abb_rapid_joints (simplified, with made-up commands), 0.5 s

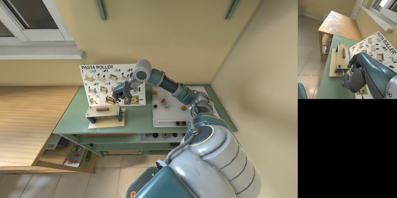R joints 30 52 -18 123 72 -83 18, 455 -149 191, -14 20 -97, 86 51 -2, 10, tips 18 29 106, 18 65 108, 6 44 74, -10 40 66, -22 39 60. Torso joints 721. Base. Head -39 50. Camera 112 -53 618, 50 -40 -77, -63 -78 0
MoveAbsJ [29.7,51.7,-18.2,123.2,72.4,-82.8,18.3], v10, fine, tool0;
g_MoveTo 10.1;
Set_thumb [17.7,29.4,106.5];
Set_index [17.6,65.1,107.6];
Set_middle [6.4,43.7,73.9];
Set_ring [-9.9,39.9,66.1];
Set_little [-21.7,38.7,59.7];
Set_torso [720.9];
Set_base [0.0,0.0,0.0];
Set_head [-39.0,50.1];

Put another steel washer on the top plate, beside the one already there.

MoveAbsJ [15.2,61.7,-1.8,128.7,63.5,-82.6,45.2], v200, fine, tool0;
g_MoveTo 9.8;
Set_thumb [17.6,29.9,106.7];
Set_index [17.6,65.2,107.5];
Set_middle [6.3,43.7,74.0];
Set_ring [-10.0,40.0,66.2];
Set_little [-21.5,38.6,59.7];
Set_base [0.0,0.1,0.0];
